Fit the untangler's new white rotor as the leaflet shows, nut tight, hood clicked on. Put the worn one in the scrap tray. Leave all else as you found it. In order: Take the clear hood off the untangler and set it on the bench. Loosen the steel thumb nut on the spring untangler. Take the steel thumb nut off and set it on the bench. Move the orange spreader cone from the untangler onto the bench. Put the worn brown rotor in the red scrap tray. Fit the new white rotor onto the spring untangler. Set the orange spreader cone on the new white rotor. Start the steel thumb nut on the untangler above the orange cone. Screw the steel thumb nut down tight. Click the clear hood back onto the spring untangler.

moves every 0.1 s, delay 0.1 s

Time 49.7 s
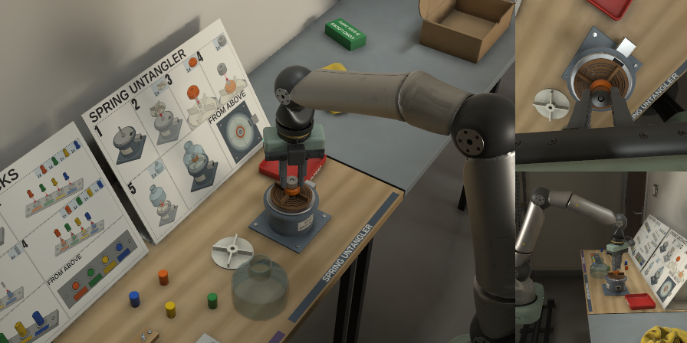C543 R519754517500600500596500528034e585671460

R500500500500490500500
hold
hold
hold
R500500500500523500500
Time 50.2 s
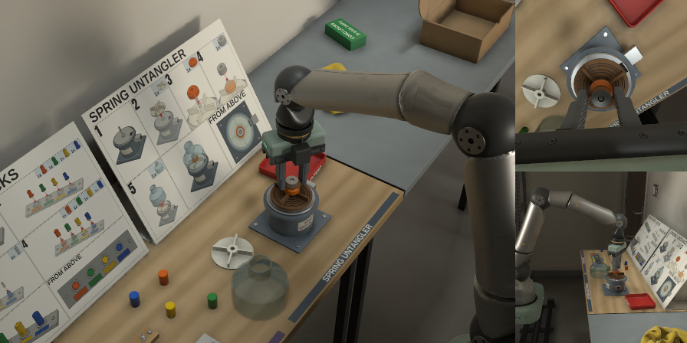C543 R519754517500600500593500536034e585671460

R500500500500546500500
R500500499500554500500
R500500500500554500500
R500500500500554500500
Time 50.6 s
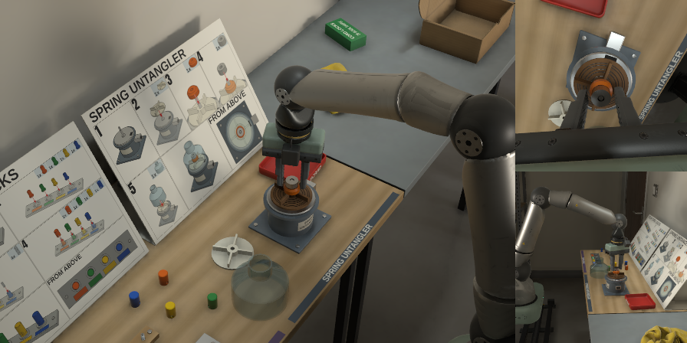C543 R519754517500600500592500462034e584670458

R500500500500554500500
R500499500500554500500
R500500500500554500500
R500500500500554500500
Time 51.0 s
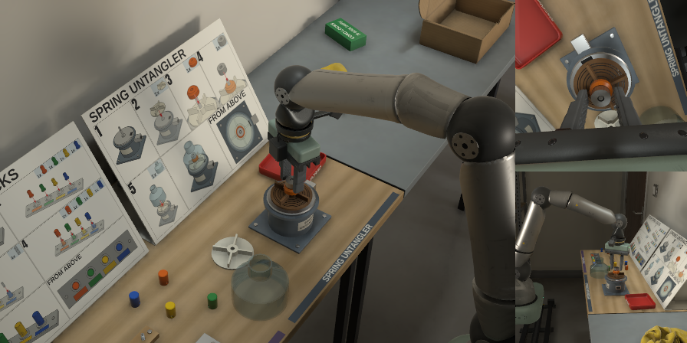C543 R519754517500600500533500406034e583670457

R500500500500554500500
R500500500500554500500
R500500500500554500500
R500500500500554500500
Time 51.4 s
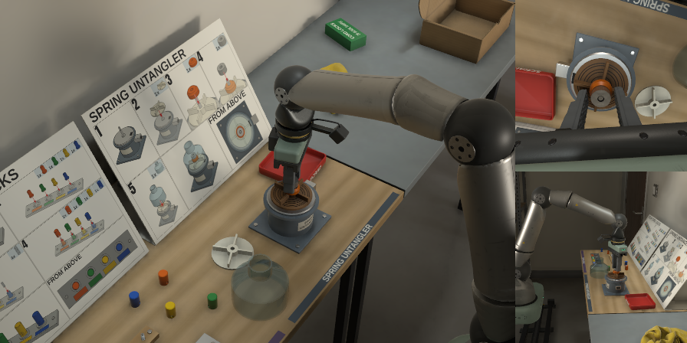C543 R519754517500600500453500412034e581670456

R500500500500554500500
R500500500500554500500
R500500500500554501500
R500500500500554501500
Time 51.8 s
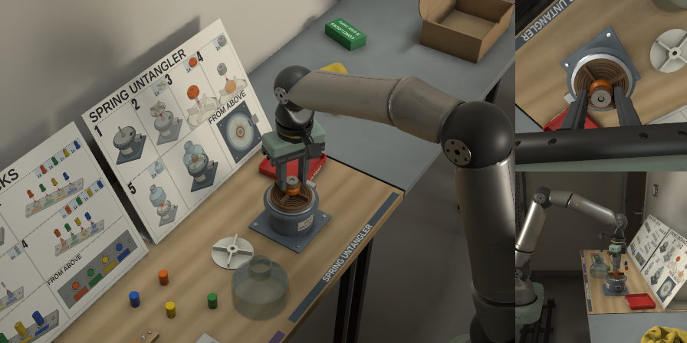C543 R519754517500600500403500476034e580670454

R500500500500555500500e494501494
R500500500500554500500
R500500499500554500500
R501500500500554500500
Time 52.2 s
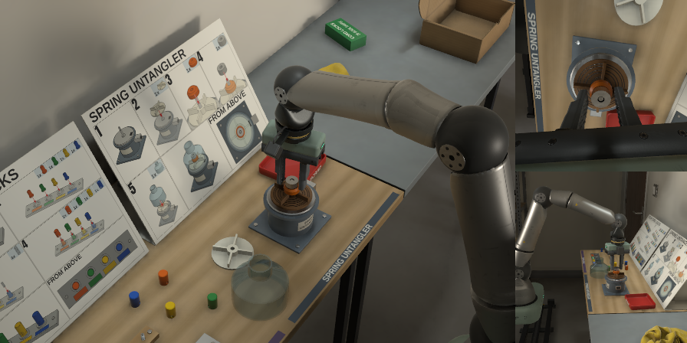C543 R520754517500600500424500564034e578671452

R499500500500554500500
R500500500500554500500
R500500500500554500500
R500500500500554501500
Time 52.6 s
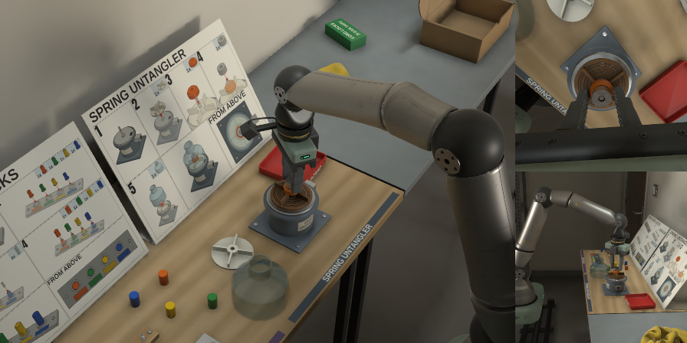C543 R519754517500600500486500599034e576671450

R500500500500550501500
R500500500500531500500
hold
R500500500500501500500
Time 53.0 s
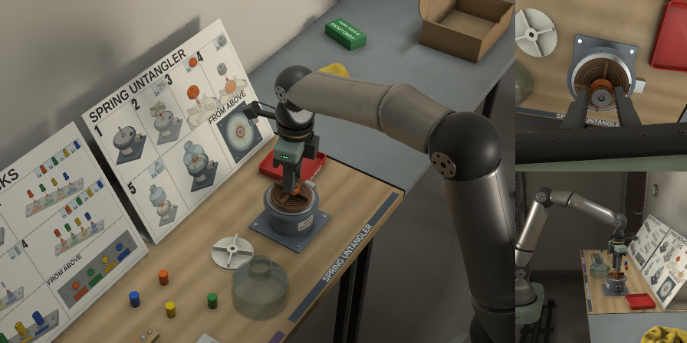C543 R519754517500600500534500594034e575671449

R500500500500500500500
hold
R500500500500498500466
R500499500500492500500
R500499500500482500500
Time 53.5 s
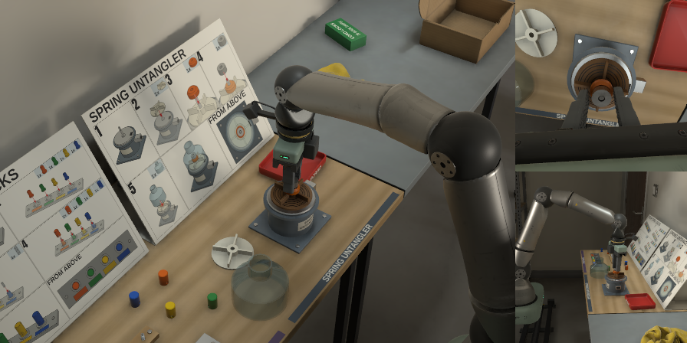C543 R519754517500600500529500596023e575671450

R500499500500467500500
R500499500500454500500
R500499500500448500500
R500499500500447500500
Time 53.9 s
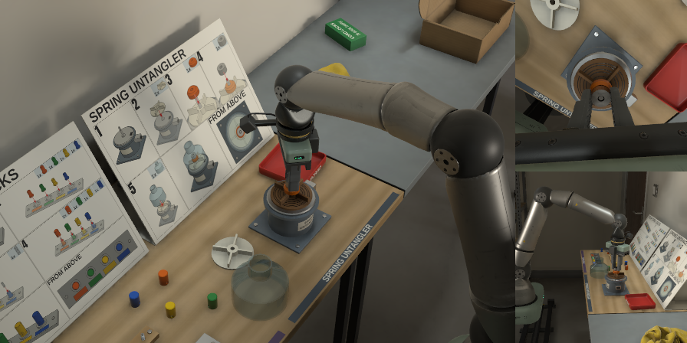C543 R519754517500600500466500594023e577671451

R500499499500447500500
R500499499500447500500
R500499499500448500500
R500499499500448500500
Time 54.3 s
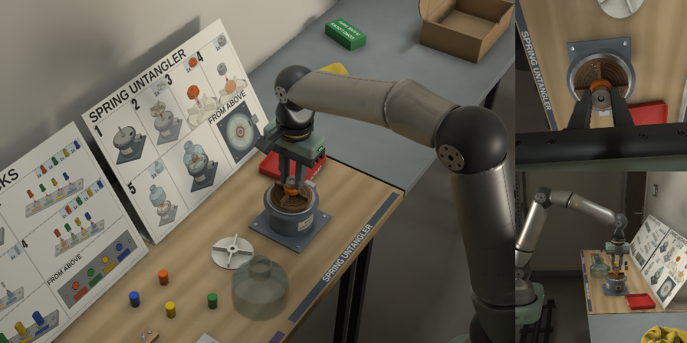C543 R519754517500600500408500540023e579671453

R500499499500447500500
R500499499500447500500
R500499499500447500500
R500499499500448500500
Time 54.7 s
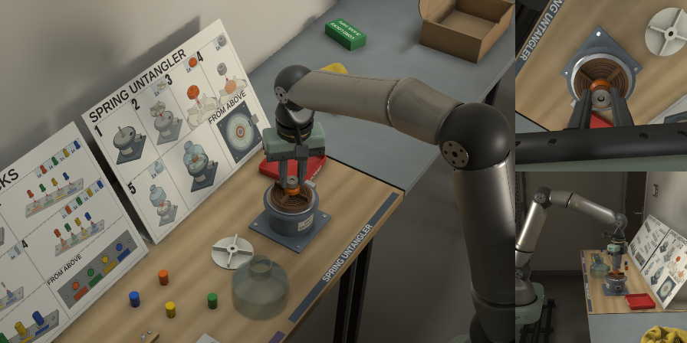C543 R519754517500600500408500461023e580671454

R500499499500448500500
R500499499500447500500
R500499499500447500500
R500499499500448500500
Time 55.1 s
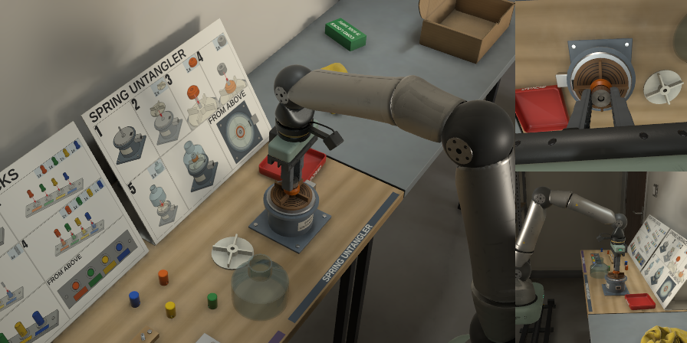C543 R519754517500600500465500406023e581671455

R500499499500447500500
R500499500500447500500
R500499500500448500500
R500499500500447500500
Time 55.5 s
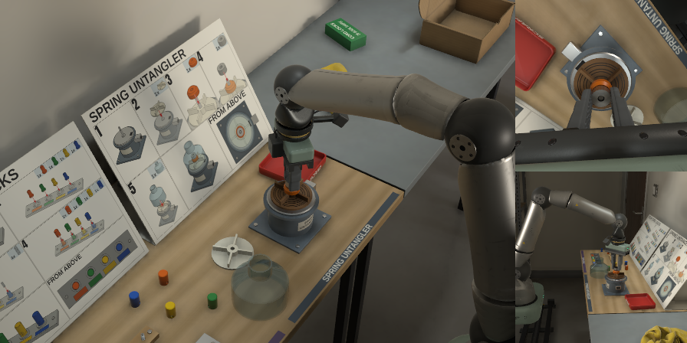C543 R519753517500600500544500410023e583671457

R500499500500447500500
R500499500500447500500
R500499500500448500500
R500499500500448500500
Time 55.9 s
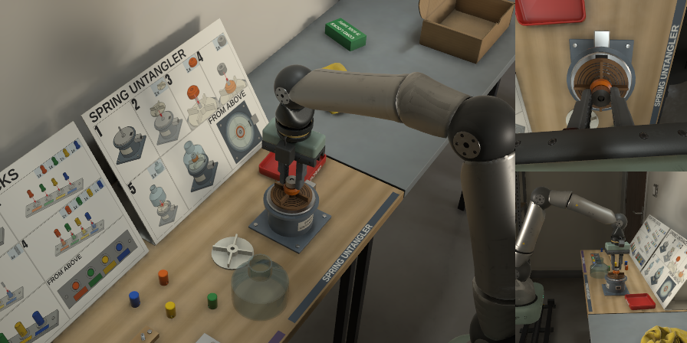C543 R519753517500600500595500470023e584671458

R500500500500447500500
R500500500500451500511
R500500500500470500500
R500500500500490500500
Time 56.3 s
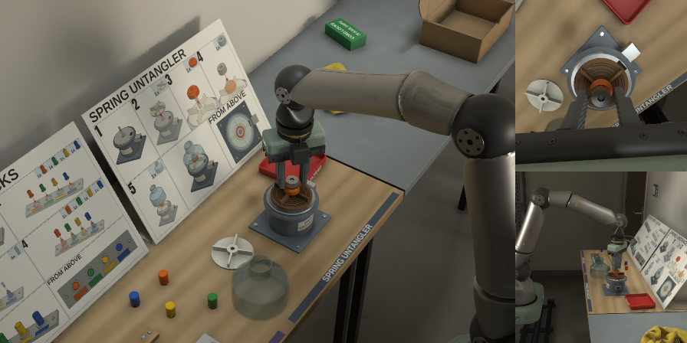C543 R519753517500600500594500535034e585671459

hold
hold
hold
R500500500500523500500
R500500500500546500500
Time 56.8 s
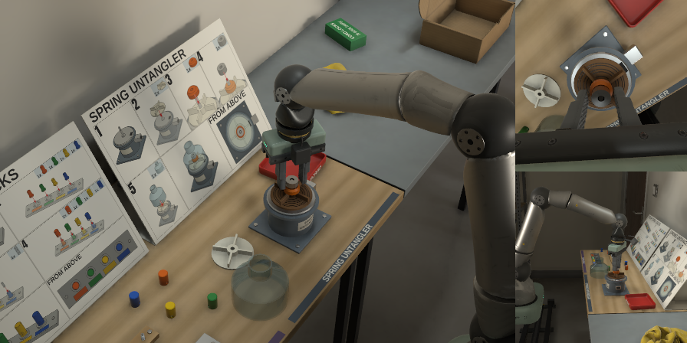C543 R519753517500600500597500523034e585671459

R500500499500554500500
R500500500500554500500
R500500500500554500500
R500500500500554500500
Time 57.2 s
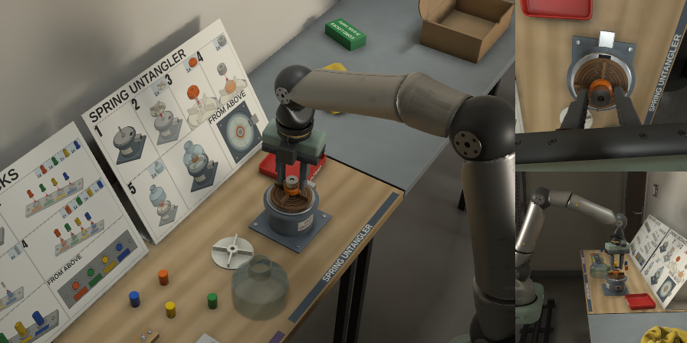C543 R519753517500600500582500443034e584671458

R500500500500554500500
R500500500500554500500
R500500500500554500500
R500500500500554500500
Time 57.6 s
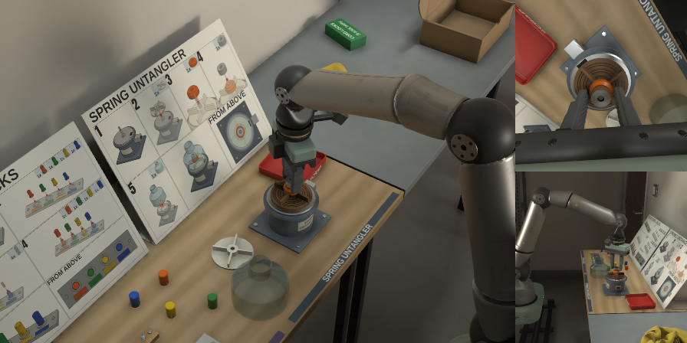C543 R519753517500600500513500401034e582670456

R500500500500554500500
R500500500500554500500
R500500500500554500500
R500500500500554500500
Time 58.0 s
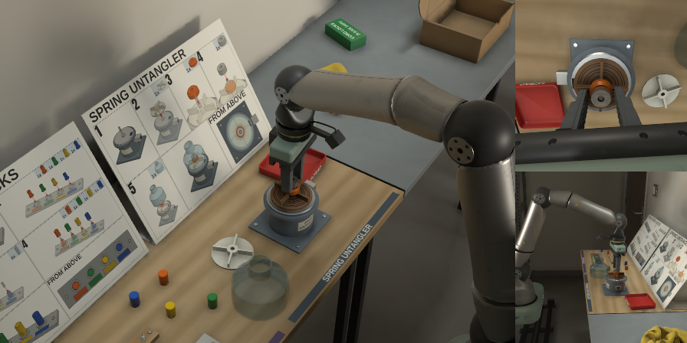C543 R519753517500600500435500424034e581671455

R500500500500554500500
R500500500500554501500
R500500500500554501500
R500499500500554500500
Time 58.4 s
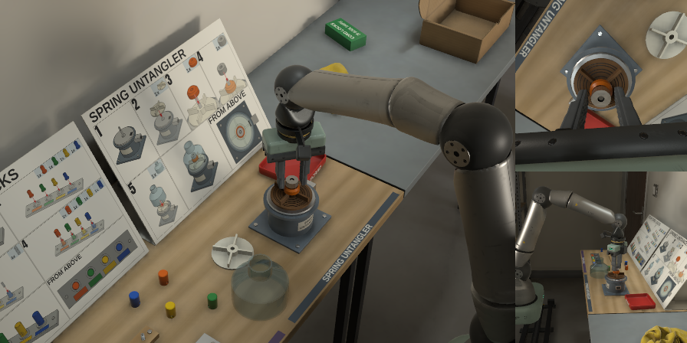C543 R519753517500600500400500497034e580671453

R500500500500554500500
R500500500500554500500
R500500500500554500500
R500500500500554500500
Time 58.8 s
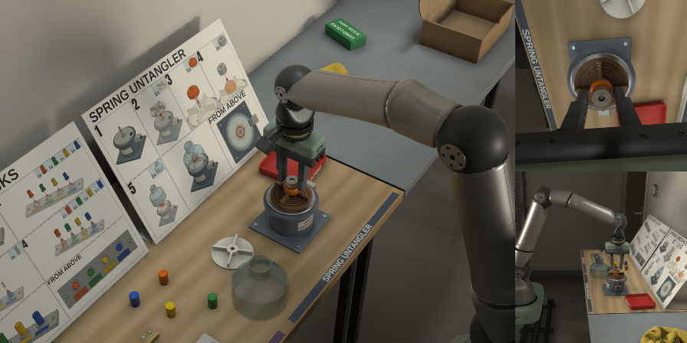C543 R519753517500600500430500572034e578671452

R500500500500554501500
R500500500500554501500
R500500500500554500500
R500500500500550500500e492501494
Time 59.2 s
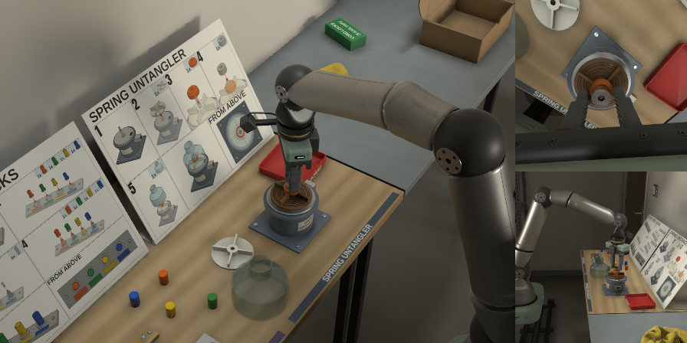C543 R519753517500600500506500600034e577671450

R500500500500531500500
R500500499500511500500
hold
R500500500
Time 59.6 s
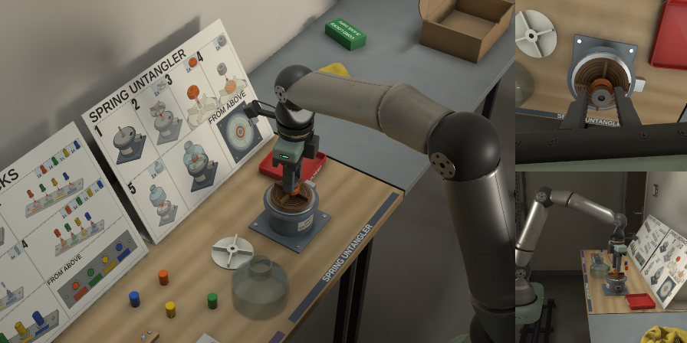C543 R519753517500600500534500594034e575671449

R500500500500498500466
R500499500500491500500
R500499500500482500500
R500499500500467500500
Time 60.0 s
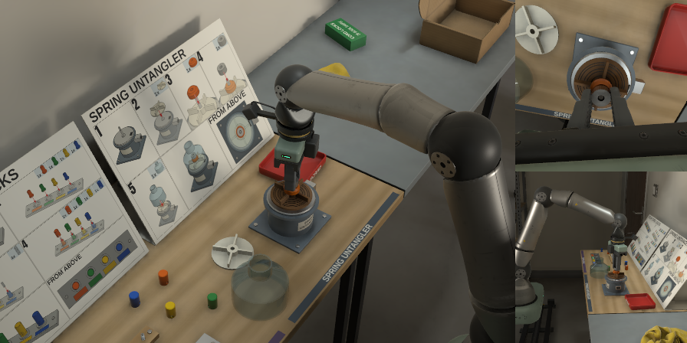C543 R520753517500600500521500598023e576671449

R500499500500453500500
R500499500500448500500
R500499500500448500500
R500499499500448500500
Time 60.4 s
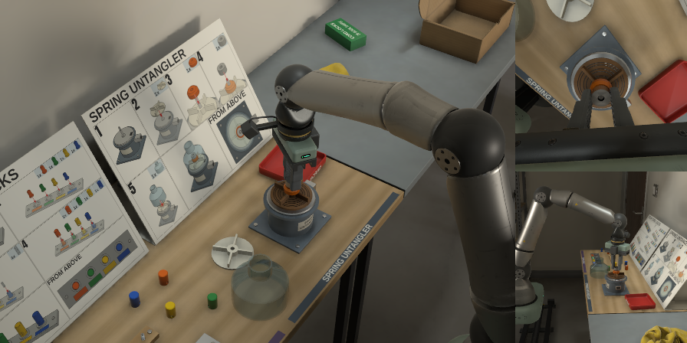C543 R519753517500600500448500585023e577671451

R500499499500447500500
R500499499500447500500
R500499499500447500500
R500499499500447500500
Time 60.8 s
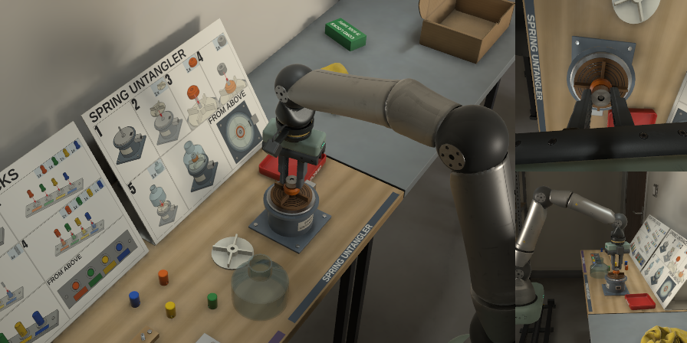C543 R519753517500600500402500521023e579671453

R500499499500447500500
R500499499500447500500
R500499499500448500500
R500499499500448500500
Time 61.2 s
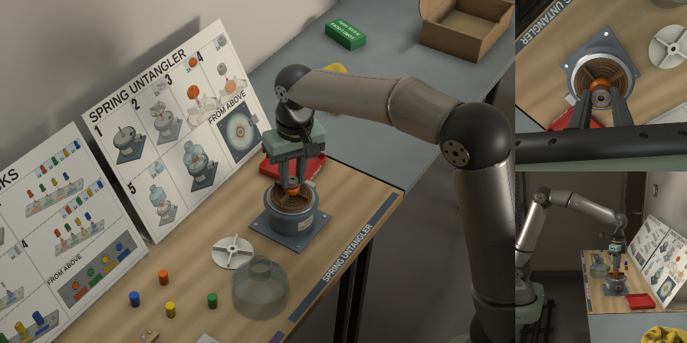C543 R519753517500600500418500443023e580670454

R501499499500447500500
R501499499500447500500
R501499499500447500500
R501499499500447500500
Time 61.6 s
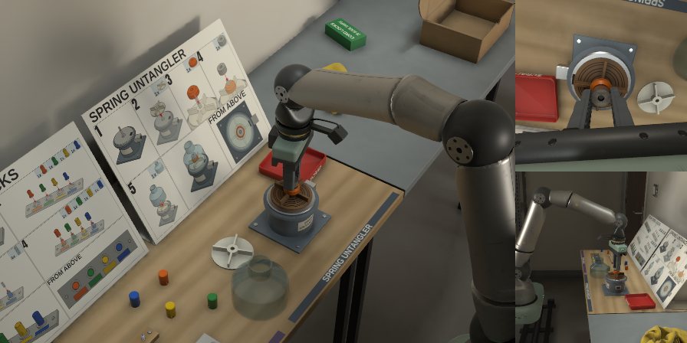C543 R519753517500600500495500400023e582670456

R501499499500448500500
R501499500500448500500
R501499500500447500500
R501499500500447500500
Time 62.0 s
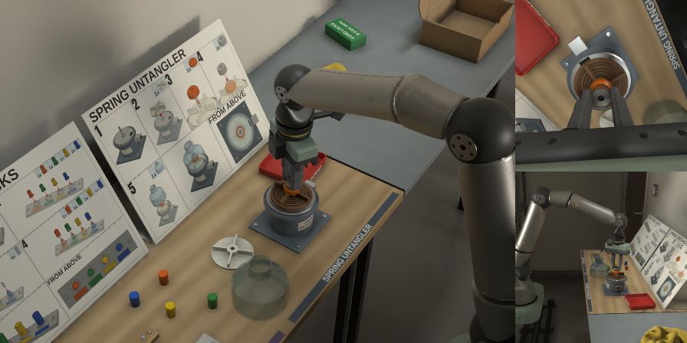C543 R519753517500600500561500421023e583670457

R501499500500448500500
R500500500500448500500
R500500500500447500500
R500500500500447500500
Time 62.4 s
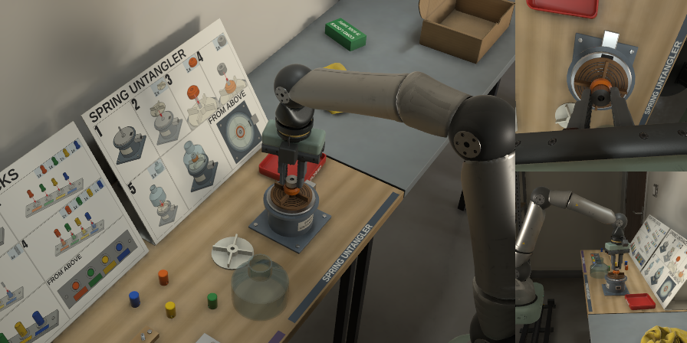C543 R519753517500600500599500490023e584670458

R500500500500451500511
R500500500500470500500
R500500500500490500500
hold
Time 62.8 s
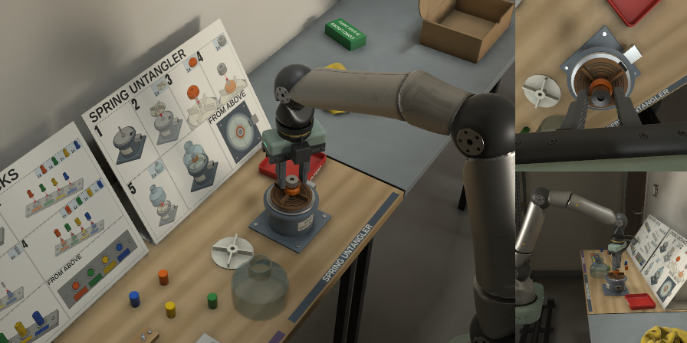C543 R519753517500600500593500537034e585670459

R500500500
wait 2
R500500500500523500500
R500500500500546500500
R500500500500554500500
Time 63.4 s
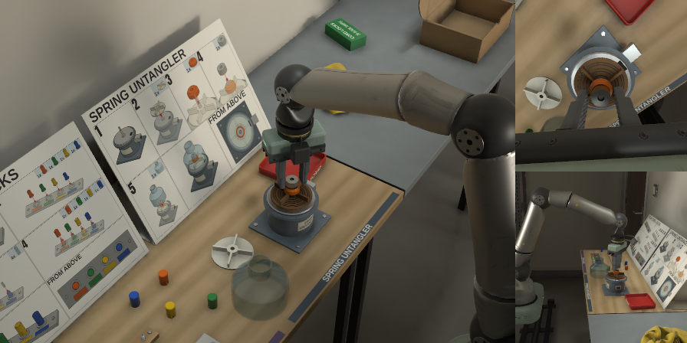C543 R519753517500600500599500513034e584670459

R500500500500554500500
R500500500500554500500
R500500500500554500500
R500500500500554500500
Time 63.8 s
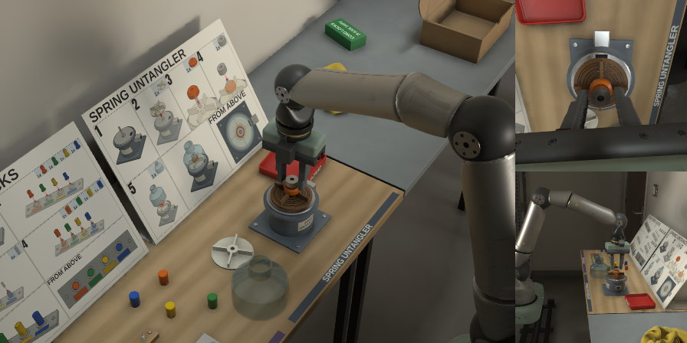C543 R519753517500600500576500435034e583670457

R500500500500554500500
R500499500500554500500
R500500500500554500500
R500500500500554500500
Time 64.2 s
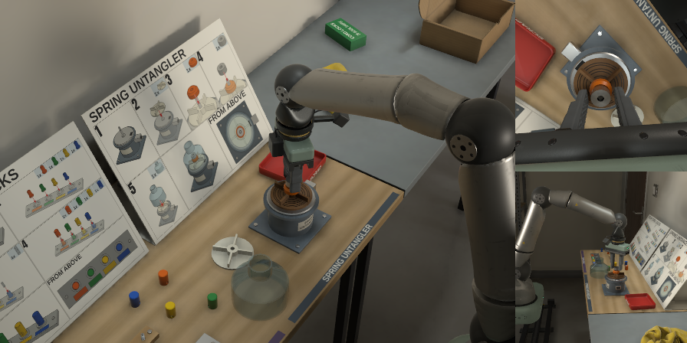C543 R519753517500600500503500400034e582670456

R500500500500554500500
R500500500500554500500
R500500500500554500500
R500500500500554500500
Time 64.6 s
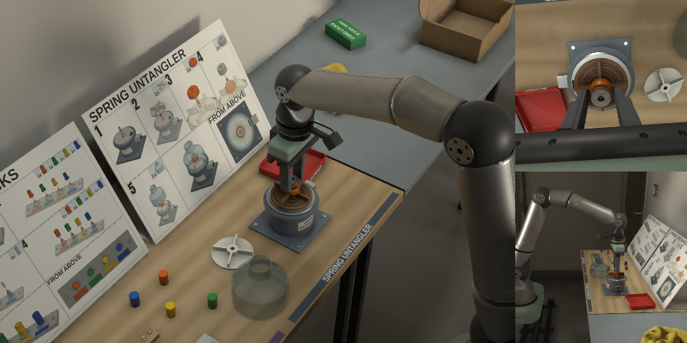C543 R519753517500600500421500439034e581670454

R500500500500554500500
R500500500500554500500
R500500500500554500500
R500500500500554501500
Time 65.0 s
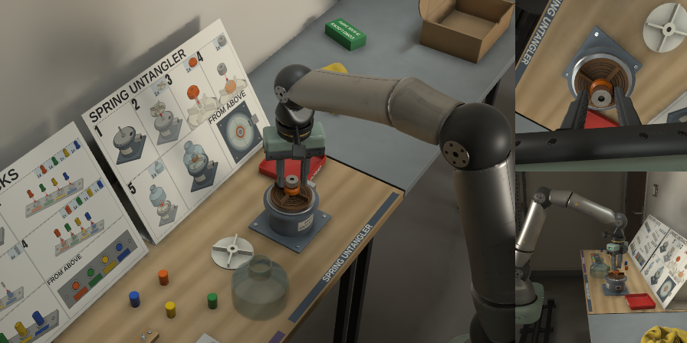C543 R519753517500600500400500507034e579671453

R500500500500554501500
R500500500500554500500
R500500500500550500500
R500500500500531500500
